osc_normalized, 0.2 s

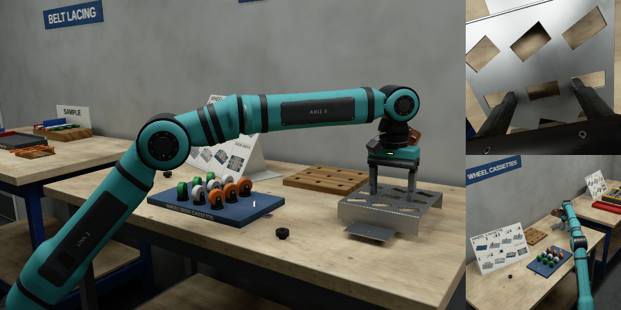R 917 -400 70, 0 0 -100, -37 93 0, 80. Camera 89 -1094 420, 47 85 -23, 87 -49 -4

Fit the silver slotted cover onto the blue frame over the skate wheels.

[-0.042, 0.048, 0.242, 0.002, 0.003, -0.170, -0.27]
